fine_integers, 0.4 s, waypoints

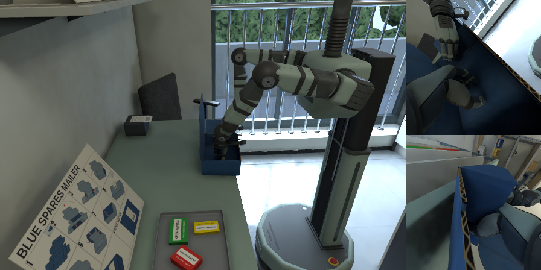R 497 -113 39, 83 -1 -56, 2 100 0, 0, tips 13 32 104, 18 41 105, 4 42 104, -9 40 101. L 480 31 19, 0 9 -100, -4 100 9, 33, tips 12 -16 104, 17 -62 105, 3 -62 105, -10 -63 102. Base. Camera 599 1022 693, -3 -88 -48, -100 5 -2
49679,-11287,3900,192,21699,-101,0,1295,3165,10419,1810,4146,10530,384,4185,10419,-936,4050,10083,48001,3057,1864,701,-31362,-1387,3342,1242,-1625,10412,1732,-6217,10494,347,-6236,10509,-1045,-6282,10209,0,0,0

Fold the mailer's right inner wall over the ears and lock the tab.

49636,-11334,3731,169,21624,-93,0,1689,5965,9019,1489,2016,9352,394,3914,10279,-886,3573,9834,47998,3318,723,715,-31394,-1383,3452,1294,-1629,10386,1745,-6343,10509,356,-6366,10536,-1095,-6309,10196,4,-6,-1
